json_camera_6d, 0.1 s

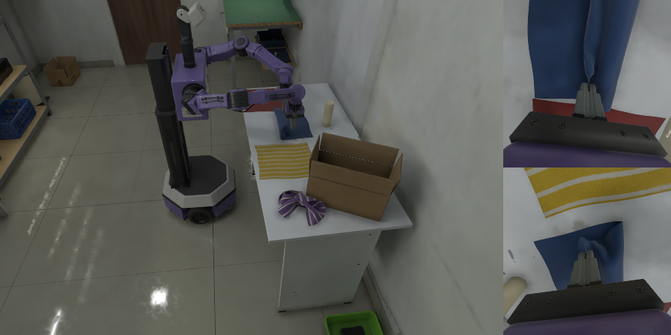R 222 -220 1783, 0 73 68, -100 6 -6, 2. L 191 -342 1917, 2 84 54, -100 6 -6, 2. Base. Camera 1102, -1 -73 -68
{"right": {"position": [0.222, -0.220, 1.783], "rotation": [0.085, 0.679, -0.729, -0.996, 0.061, -0.059], "gripper": 0.002}, "left": {"position": [0.191, -0.342, 1.917], "rotation": [0.080, 0.541, -0.837, -0.997, 0.060, -0.057], "gripper": 0.002}, "base": [0.000, 0.000, 0.000]}

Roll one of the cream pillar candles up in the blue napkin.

{"right": {"position": [0.223, -0.206, 1.796], "rotation": [0.084, 0.679, -0.729, -0.996, 0.064, -0.056], "gripper": 0.005}, "left": {"position": [0.191, -0.329, 1.929], "rotation": [0.081, 0.538, -0.839, -0.996, 0.063, -0.056], "gripper": 0.000}, "base": [0.000, 0.000, 0.000]}
